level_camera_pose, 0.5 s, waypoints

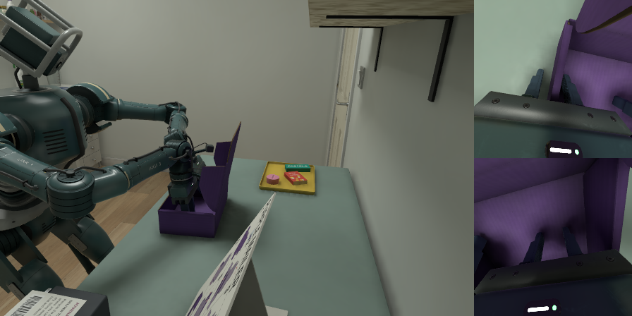R -131 507 836, 13 99 -2, -12 0 -99, 38. L -91 503 995, 49 87 -2, -13 5 -99, 37. Base. Camera 523, 1 35 94, 100 -2 0
R467627459513599498488500401038 L477626499549587498487505401037 B500500500

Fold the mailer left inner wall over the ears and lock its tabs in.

R467630459512599498488499401038 L478630500552585508489516402037
